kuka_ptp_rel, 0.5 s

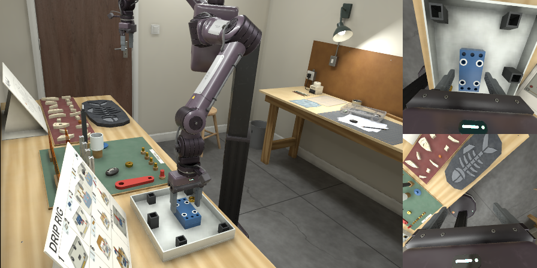R joints 134 30 -128 97 -73 35 149, 504 -182 393, 0 0 -100, 0 -100 0, 110. L joints 76 121 -132 89 -36 8 5, 44 633 54, 0 0 -100, 81 58 0, 72. Torso joints 893. Base. Camera -58 1468 655, 8 -92 -39, -99 -12 8

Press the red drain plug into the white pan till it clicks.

R: PTP_REL {A1 -0.21, A2 -0.12, A3 0.03, A4 -0.02, A5 0.13, A6 -0.14, A7 0.16}
L: PTP_REL {A1 -0.35, A2 3.92, A3 5.77, A4 19.42, A5 -5.75, A6 -13.66, A7 8.59}
L: GRIP(27.6)
SET_torso({t1 1.5})
